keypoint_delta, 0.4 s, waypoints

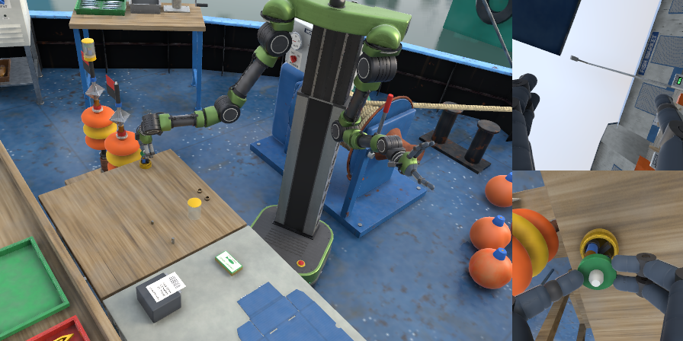R -402 1308 1682, -6 100 3, 57 5 -82, 28, tips 0 -22 125, 12 22 130, -12 23 130. L 687 879 1193, 25 -59 -77, 18 81 -56, 126, tips 0 75 145, 12 -74 147, -12 -74 147. Base. Camera 2178, 6 63 78, 100 -10 0

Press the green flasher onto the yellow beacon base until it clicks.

R500500501502501495497500503t500499500i500501500m500501500 L500500500499500500500500500 B500500500
